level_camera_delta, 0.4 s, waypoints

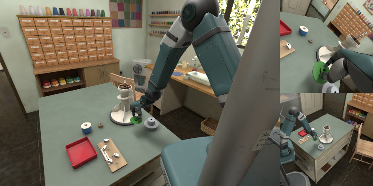R -11 508 660, 0 100 0, -60 0 80, 9, tips 15 31 124, 16 64 125, 7 45 64. Base. Camera 635, 1 46 89, 100 -2 0

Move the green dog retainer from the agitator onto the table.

R509587476500499500491t501508498i501494498m500499501 B500500500
